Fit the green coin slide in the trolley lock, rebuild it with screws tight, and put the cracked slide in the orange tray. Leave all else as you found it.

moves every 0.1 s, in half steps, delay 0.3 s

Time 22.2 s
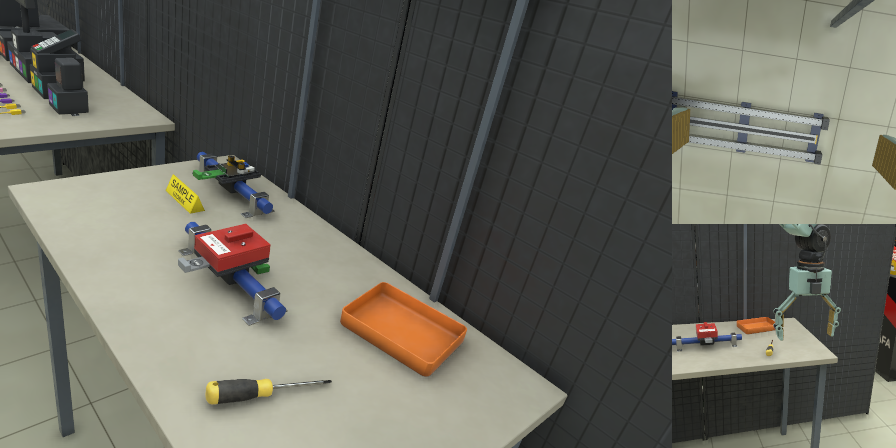C528 R416606336500600500566500425176e326460383

hold
R504502504502504500500
R508504508506512498500
R517510519514524497500
R526514530524538493500
R538520540534552494500
R545522547541562492460
R549524551545566493460
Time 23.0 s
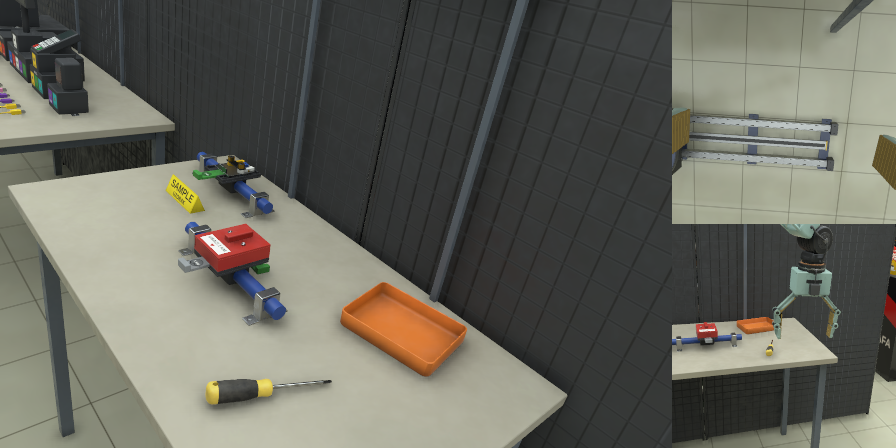C528 R418607339502600506557504418176e327462382

R551524553548566495460
R549524551550564497460
R551526549552564499460
R549524551554564501460
R549524551554562505460
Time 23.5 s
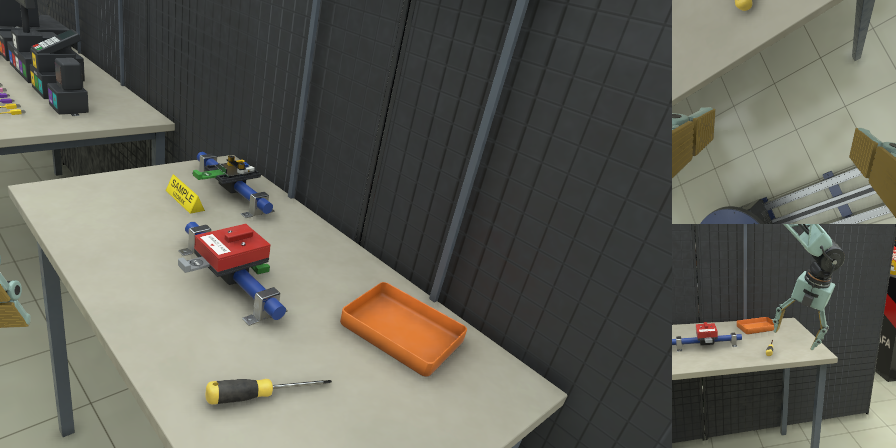C528 R430613352516592536505535407132e331470373

R549524551556562507460
R549524551558560509500
R547526549557560511500
R549528549557558513500
R549526551559556516500
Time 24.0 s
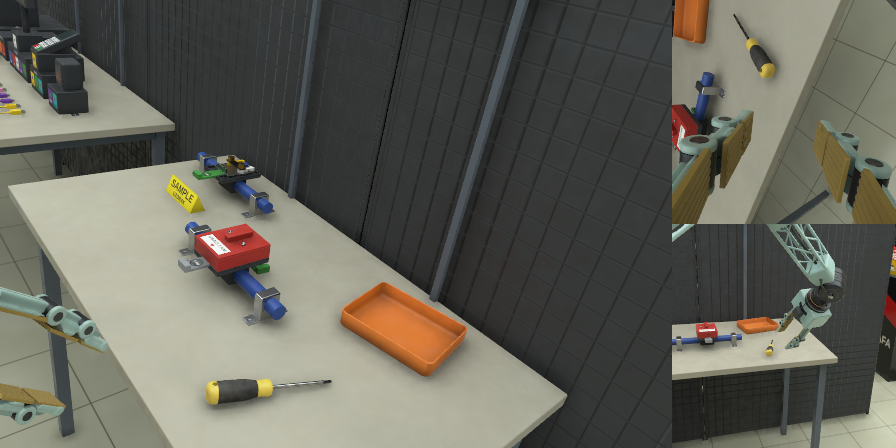C528 R443620366538572558456569443059e336480365

R551526551559556518500
R549528553559556520500
R551530553559556520500
R551534553559556522500
R553534555559554522500
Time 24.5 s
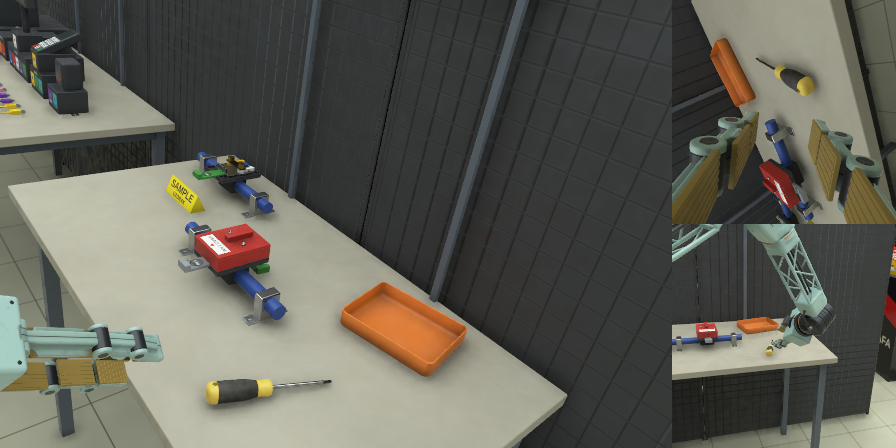C528 R456627379560548564431572510056e343491362

R553534555557554523500
R553540555557554523500
R549540553555552521500
R543542547549546515500
R532532534536536506500
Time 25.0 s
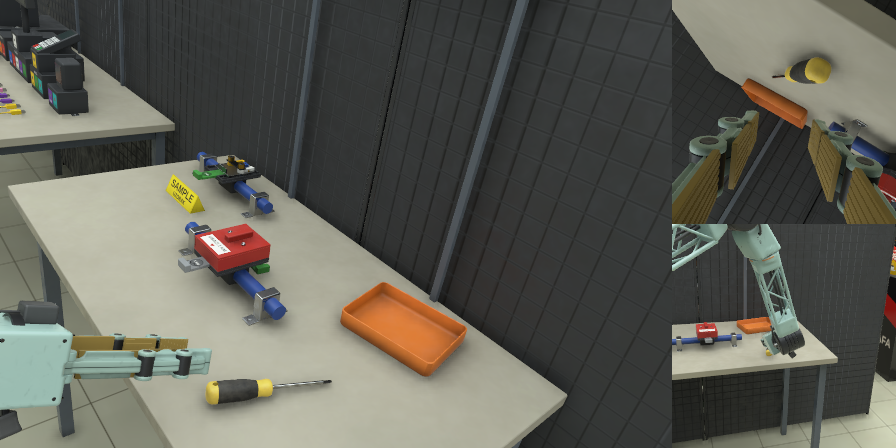C528 R470635393579533551439535572056e354501371

R519524521524524501500
R509512511512514501500
R504506504504506500500
hold
hold
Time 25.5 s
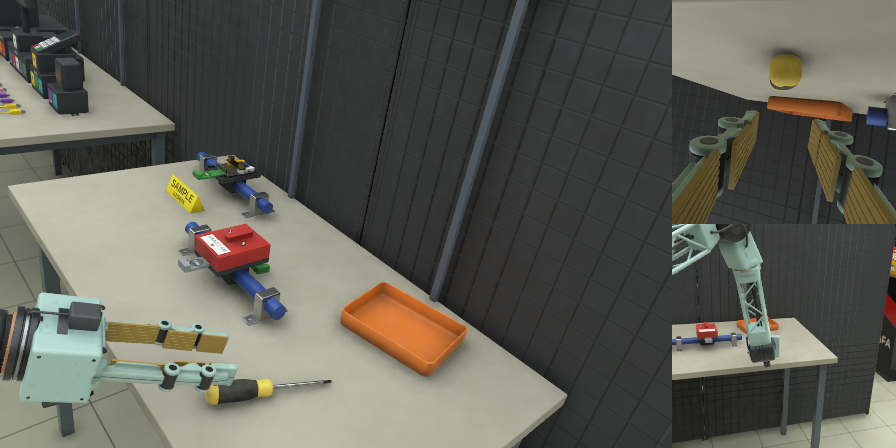C528 R478643402590526535464501593056e365509385

R502500500
R510508499
R520518499
R528536498500502500500
R528550498
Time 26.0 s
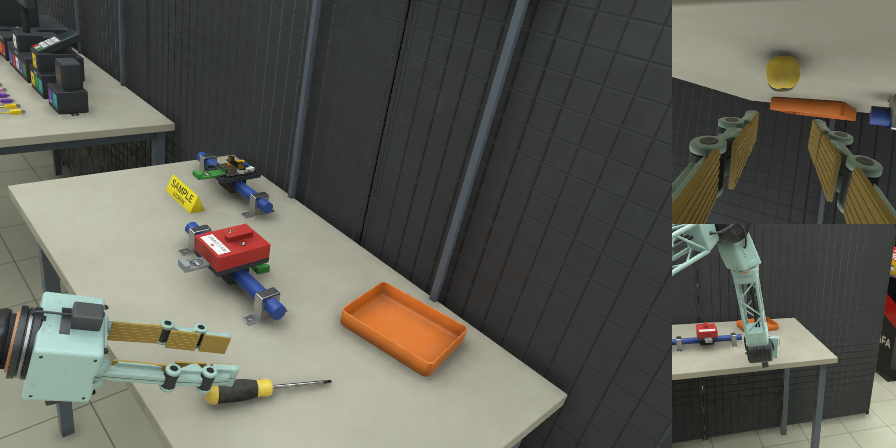C528 R479644402590526534465500594056e366510386

R516552499
R504544500
R498528500
R500518500
R500506500
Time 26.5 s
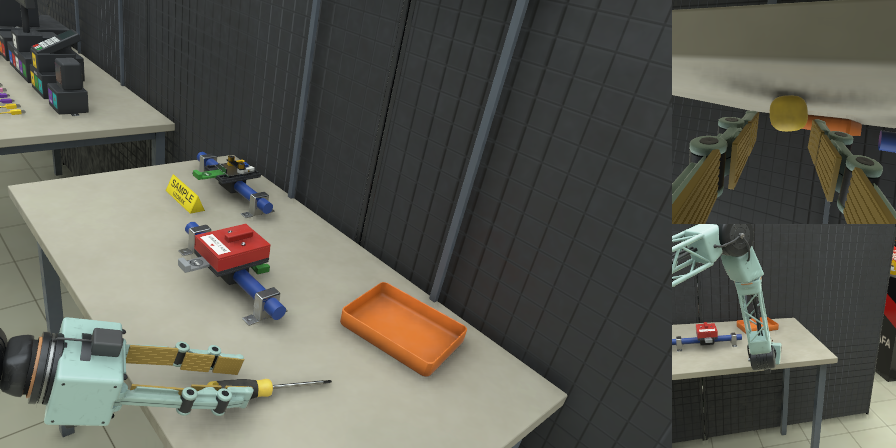C528 R484654402591526534465500594056e370520386

hold
R500502500500500500460
R500500500500500500460
R500500500500500500460
R500498500500500500460
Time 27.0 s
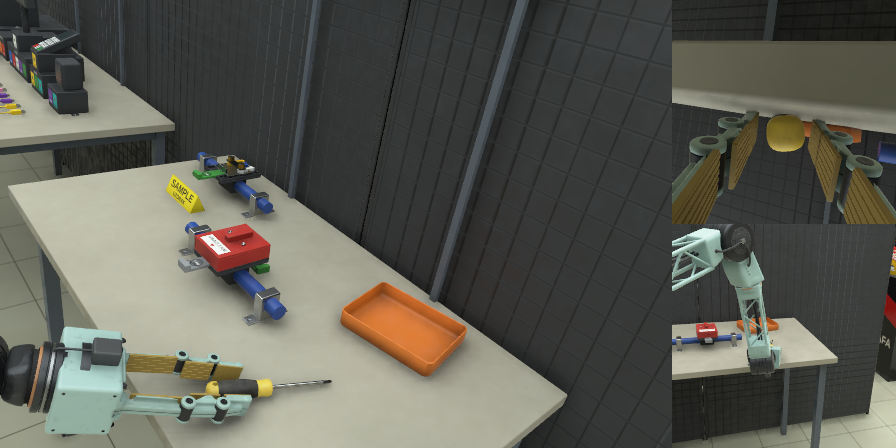C528 R484658402591526533466500594056e371524386

R500500500500500500467
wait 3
R500494500
R500488498500498500500
R498478496500492500500
R496470494500484500500
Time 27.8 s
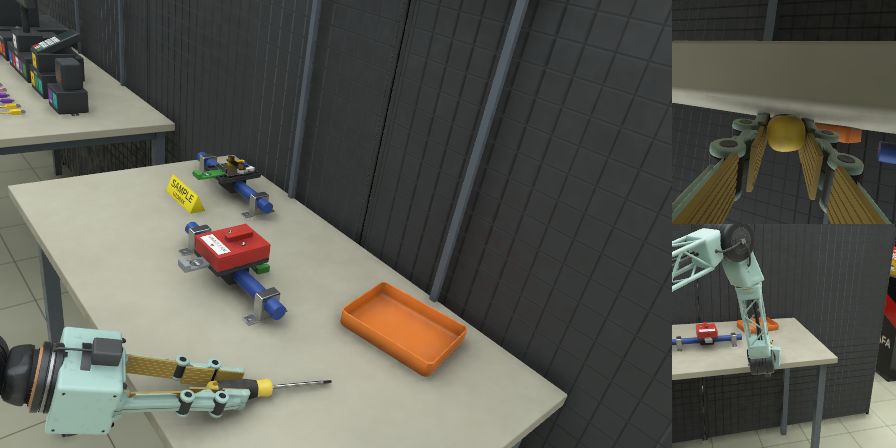C528 R484658402591526533466500594032e371524386

R494460492500474500500
R495456490498466498500
R494454492494460500500
R494454496490456499500
R496450502484454501500
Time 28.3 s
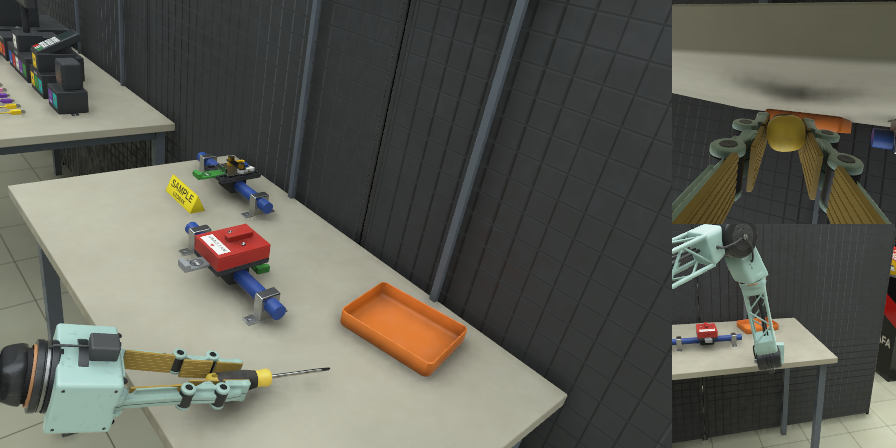C528 R483651401587526541457500590032e368520382

R500448506480454501500
R503442514474454502500
R505436520468454502500
R506428532462456502500
R507422543458458502500
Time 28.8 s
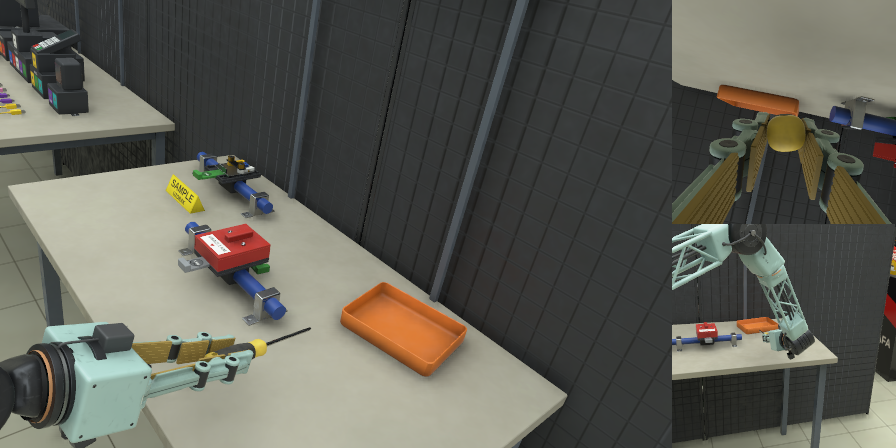C528 R483639401565533568426509567032e363516373

R507418558454460501500
R504418568452460501500
R501418582448462503500
R499418592446464503500
R492422604444466503500
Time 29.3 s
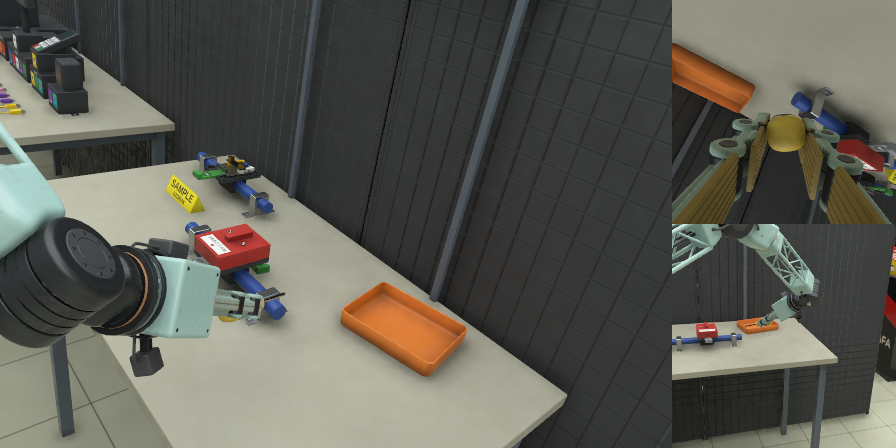C528 R484620410535559573406523527032e362505383

R485428611442468503500
R481436621442470503500
R477446623444470503500
R471460622446472501500
R469470620450474499500
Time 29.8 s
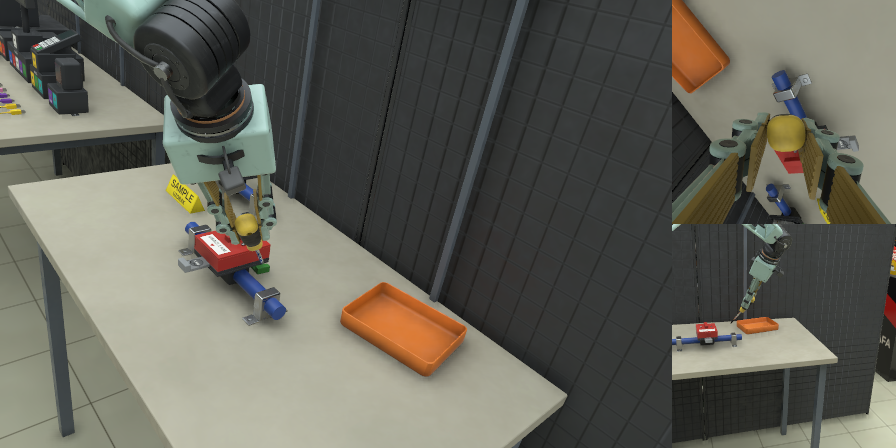C528 R482600433514588544404524484032e360487414

R465478616452476497500
R466488608454476497500
R471498586464482500500
R480504559476488501500
R488506531490494501500
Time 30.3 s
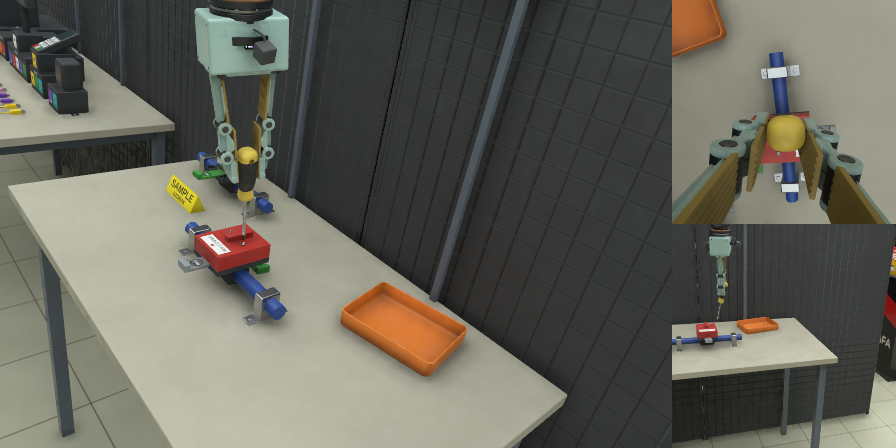C528 R475590463510600502412509453032e353477449

R493504514
hold
hold
R500500500500500500500
hold
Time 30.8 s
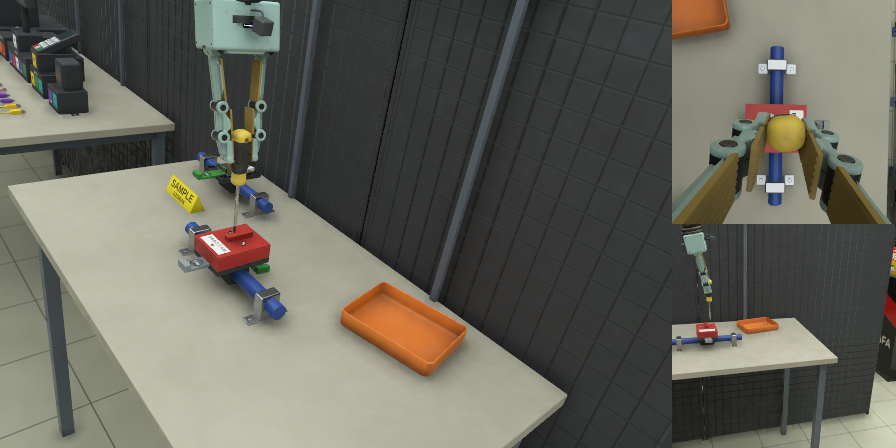C528 R470590476511598483417500444032e350476464

hold
R504502502
R510506503
R518510505
R522512505
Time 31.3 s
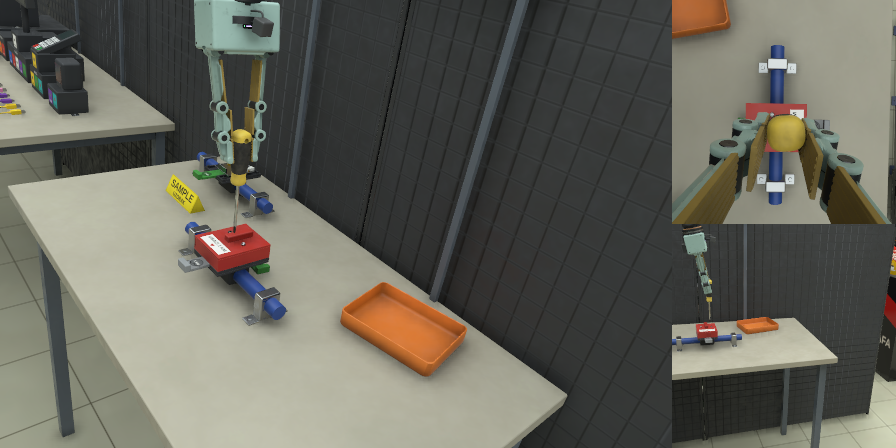C528 R471590476511598483417500444032e350476464

R518516505
R512518503
R506514500
R502506500
hold
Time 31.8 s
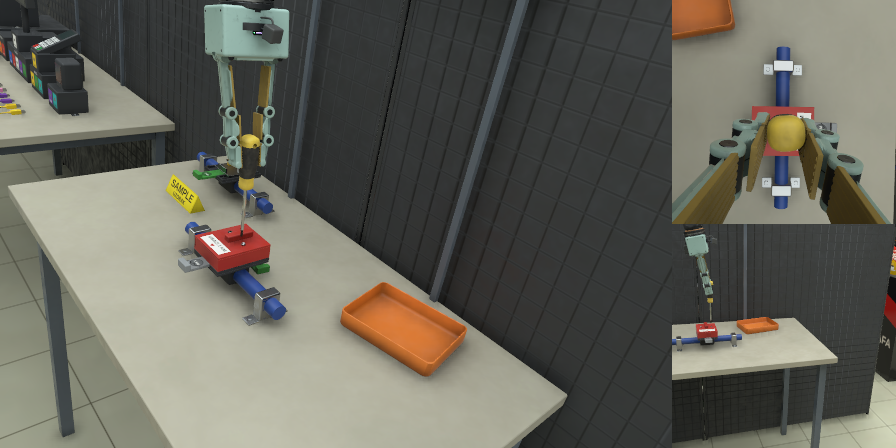C528 R474593477511598483417500444032e354481465

R500502500
hold
hold
hold
R500502500
R500508500
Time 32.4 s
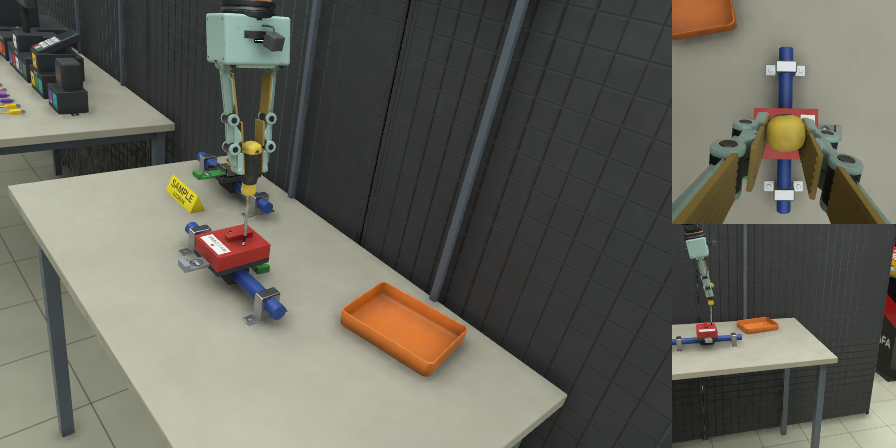C528 R475595478511598484417500444032e354482465

R498512500
R498510500
R500506500
hold
hold
R500506500502498502500
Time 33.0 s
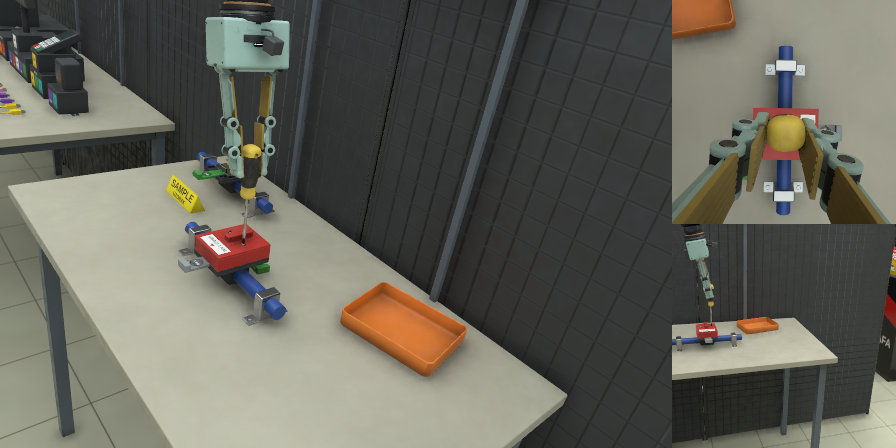C528 R475596478512598483417500444032e354482465

R500506500506498504500
R502504500512500509500
R502504500517500511500
R500504498519500513500
R500504498519500513500
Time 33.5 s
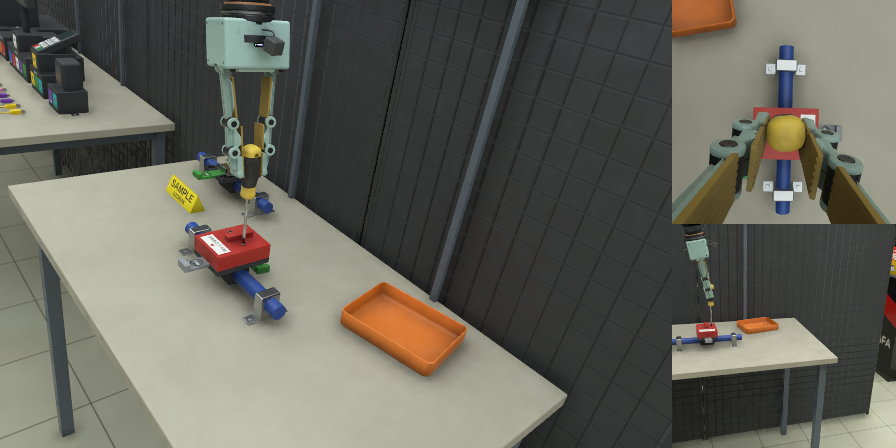C528 R475596477511598484417500444032e355483465

R500504498515500511500
R498504500512500509500
hold
hold
hold
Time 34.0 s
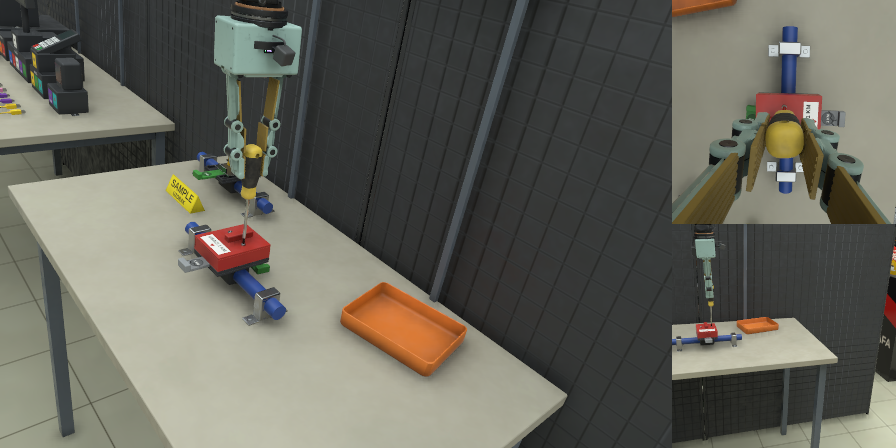C528 R476596477502600497417500444032e360488459

R500506500500468504500
R502506500500434504500
R502506498500418502500
R500506498500416502500
R498506498500414500500
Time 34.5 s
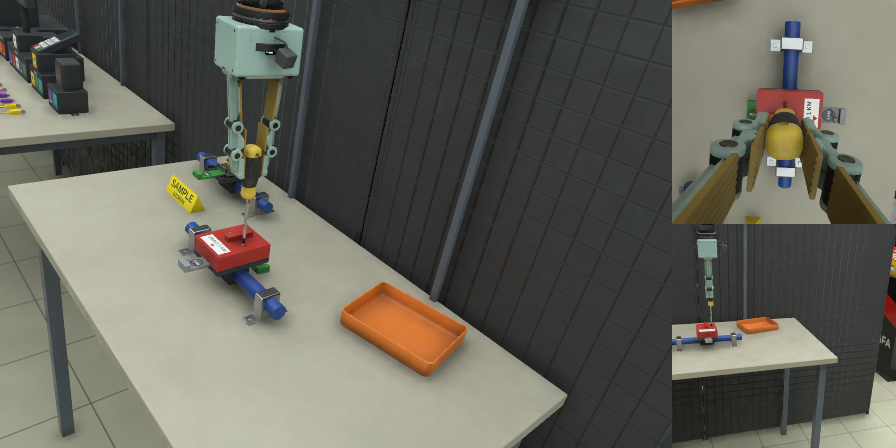C528 R476596477501600500422501437032e360489458

R498506500498414500500
R498506500498414500500
R498506500500414500500
R500506498500414502500
R498506498500416500500
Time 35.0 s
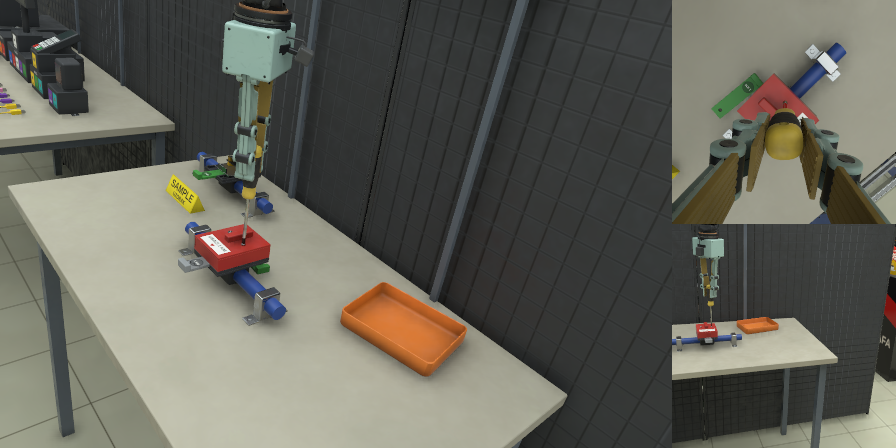C528 R476596477500600500486500401032e361490458

R500506498498416500500
R498506498498414500500
R500506498498414502500
R500506498500414502500
R502506498500416500500
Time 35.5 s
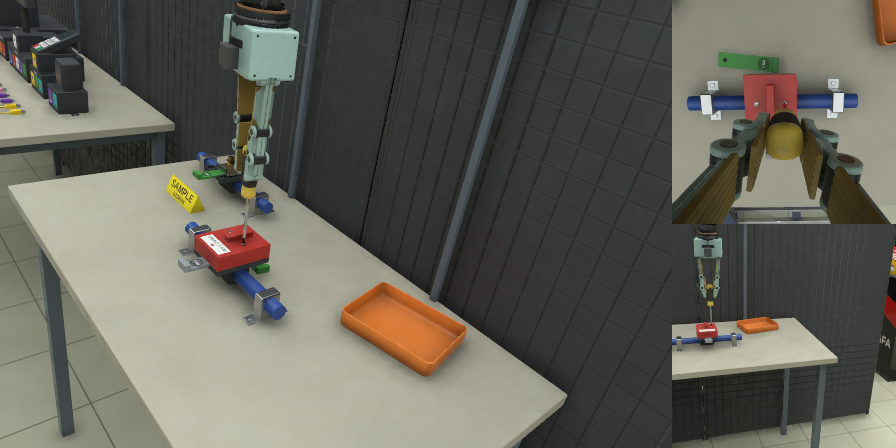C528 R475596476500600500559500419032e361489457

R500506500498414500500
R500506500498414500500
R502506500498414500500
R502506500500414500500
R502506500500414500500
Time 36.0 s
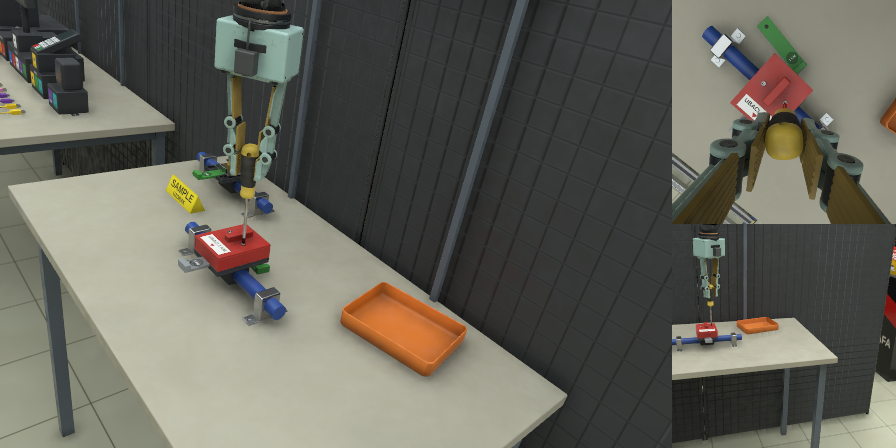C528 R476596475500600501599500483032e361490457

R502506500498414500500
R502506500498416500500
R502506502498416500500
R502506502500414500500
R502506502500414500500
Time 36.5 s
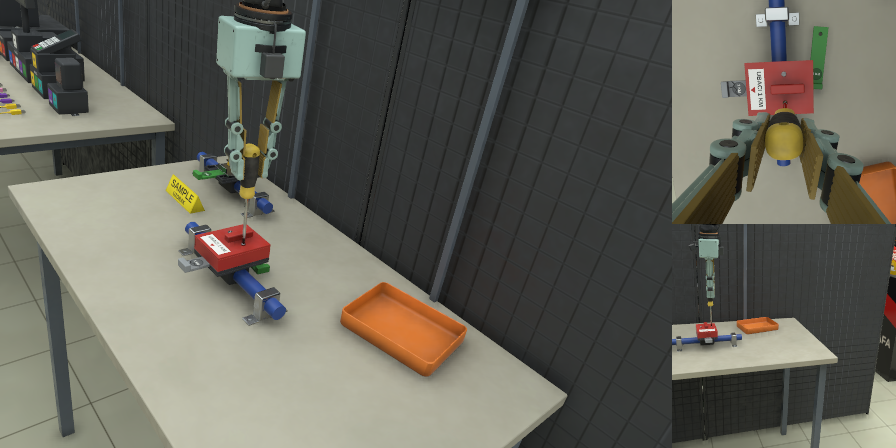C528 R476596475500600500582500557032e361490457

R502506502500416500500
R500506502498436500500
R500508502498466500500
hold
hold
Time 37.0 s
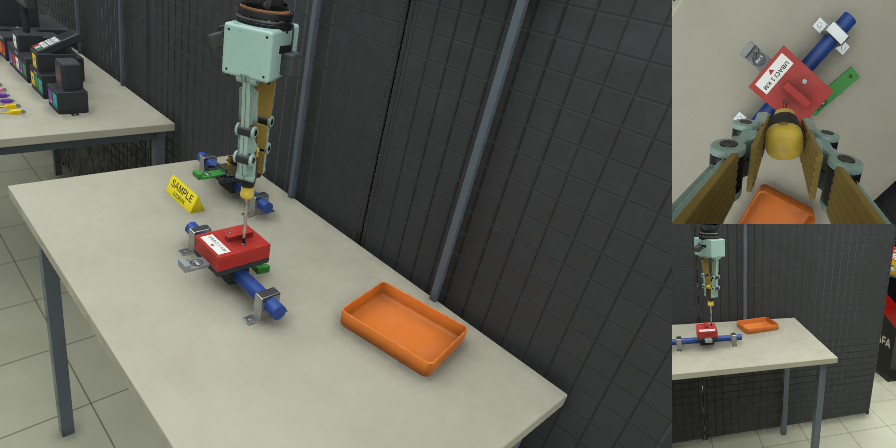C528 R477596476500600501520499598032e362491457

R502500500
R502492500500506502500
R500492500500534500500
R498494500500564500500
R498498500500580500500
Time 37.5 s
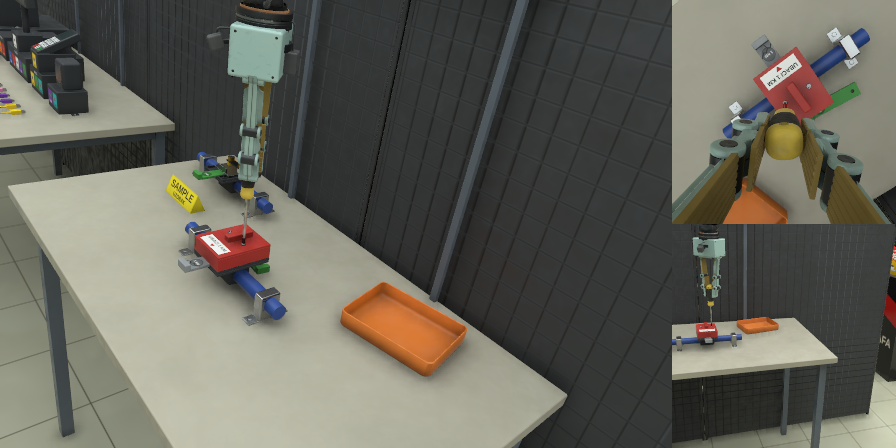C528 R477596476500600500506500600032e362491457

R500498500500582500500
R498500500500582500500
R498500500500582500500
R498500500500584500500
R498498500500584500500
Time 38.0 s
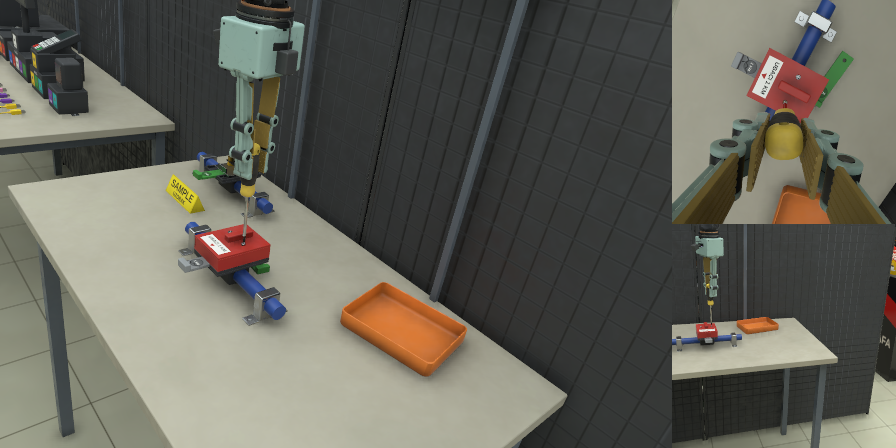C528 R477595476500600500556500583032e362490457

R498498502500584500500
R498500502500584500500
R498502502500582502500
R498500500500582502500
R498500500500584500500
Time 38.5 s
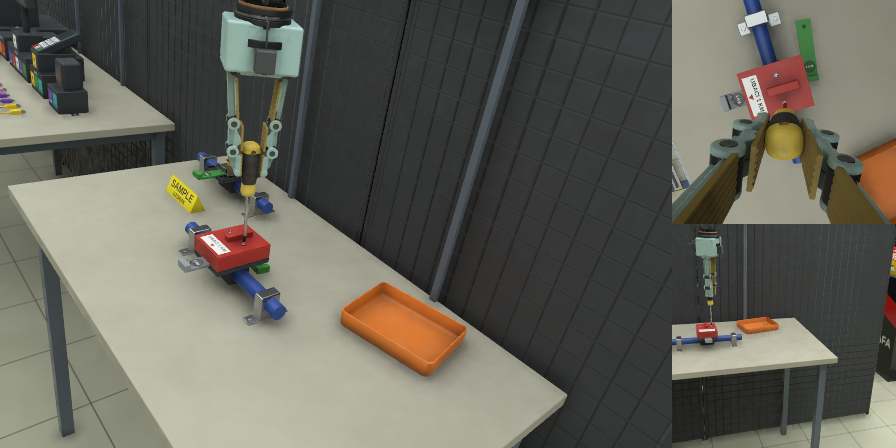C528 R476595476500600500598500521032e361489457

R498498502500584500500
R500498502500584500500
R500500502500584500500
R500500502500584500500
R500500502500584500500
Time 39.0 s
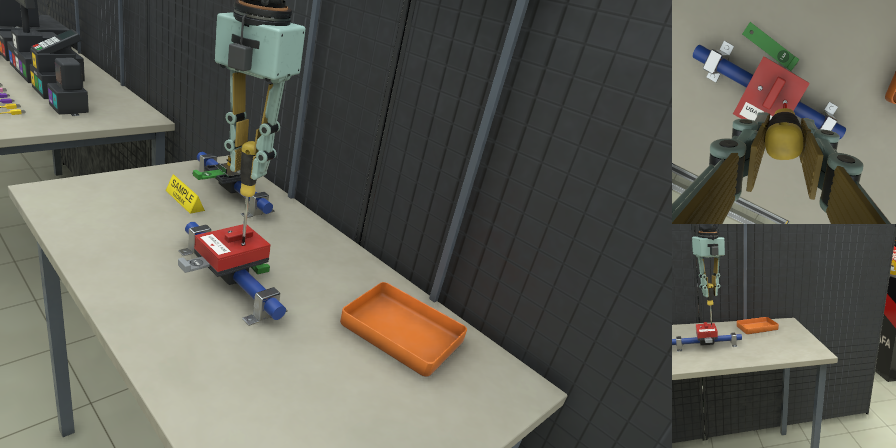C528 R476595476500600500585500447032e361489457

R500500502500584500500
R500500502500582500500
R500498502500582500500
R502500502500584500500
R502500502500584500500
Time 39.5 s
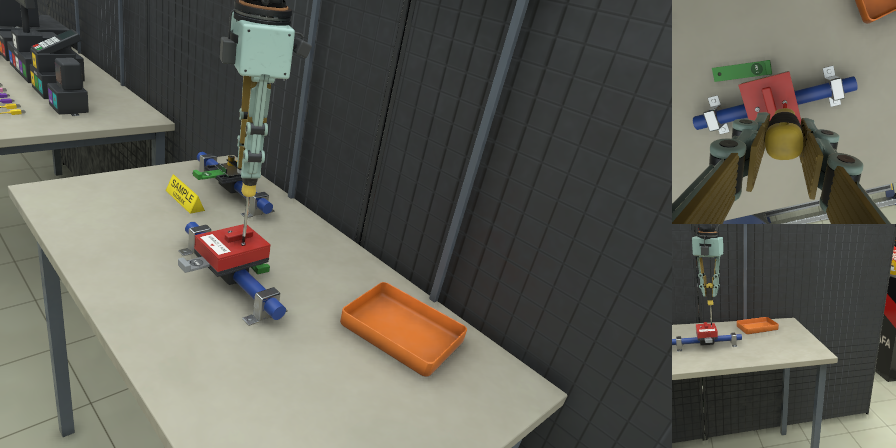C528 R476595476500600500524500403032e361490458

R502500502500584500500
R502498500500584500500
R502500500500584500500
R502498500500584500500
R502500500500582498500
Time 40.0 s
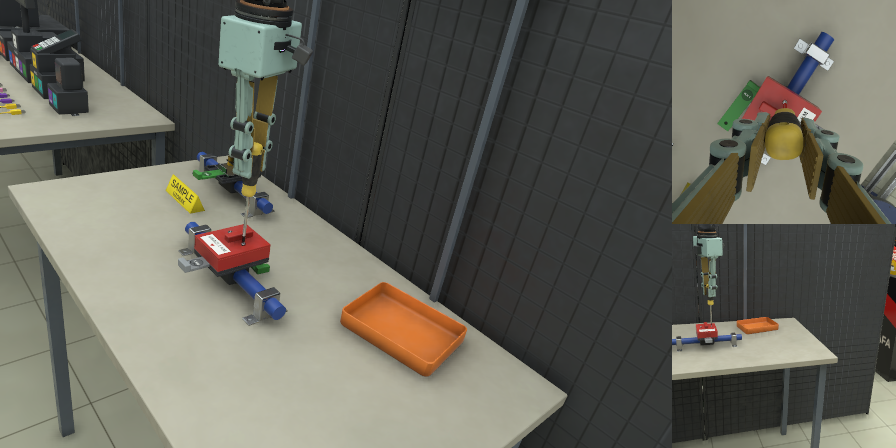C528 R476595477500600500450500413032e361490458

R502500498500582500500
R502500498500584500500
R502502500500582500500
R500506500500556500500
R500510500
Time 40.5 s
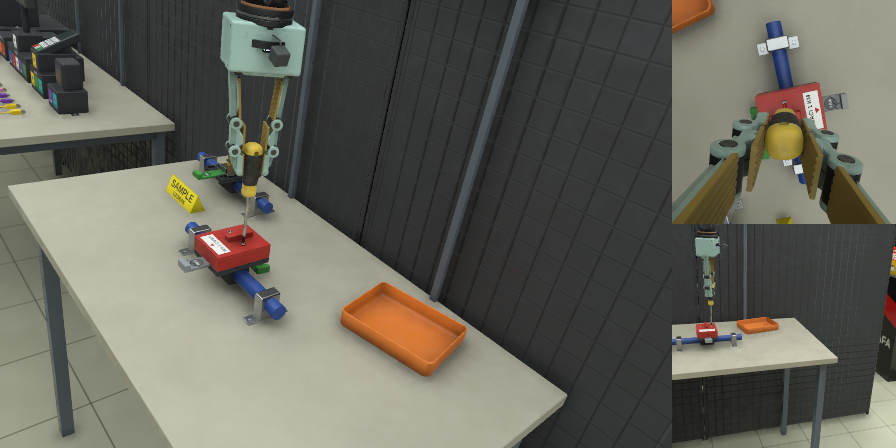C528 R476595477500600500404500471032e362491458

R500510500500476500500
R498506500500440500500
R498506500500420500500
R498506500500414500500
R498506500500414500500
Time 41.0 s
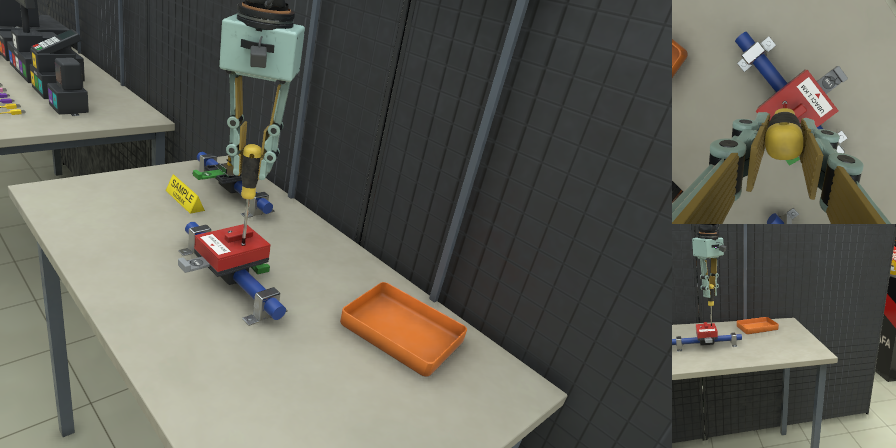C528 R477596477500600500400500505032e362491458

R498506500500414500500
R498506500500414500500
R500506500500414500500
R498506500500414500500
R498506500500414500500
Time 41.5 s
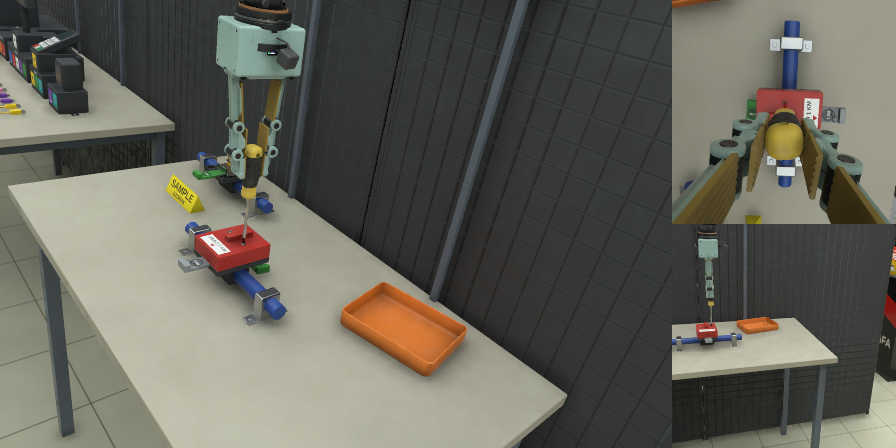C528 R476596477500600500423501436032e361490458

R498506500500414500500
R500506500500414500500
R500506498500414500500
R500506498500414500500
R500506498500414500500
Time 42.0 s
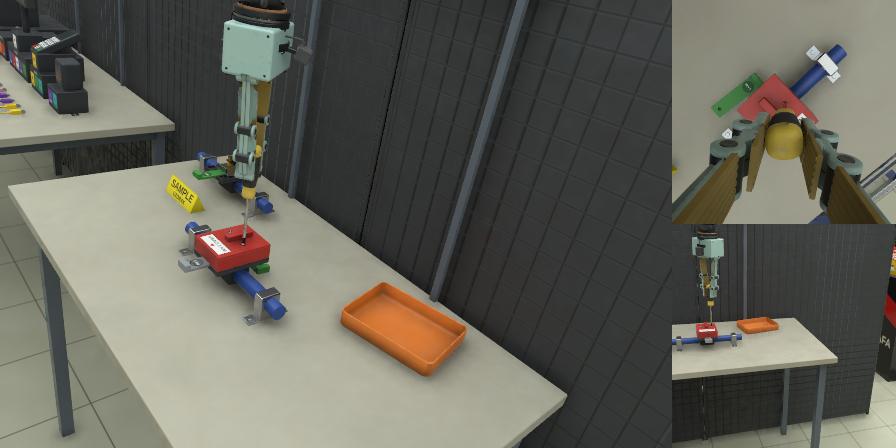C528 R476596477500600500489500401032e361489458

R500506498500414500500
R500506498500414500500
R500506498500414500500
R500506500498414500500
R500506500498414500500
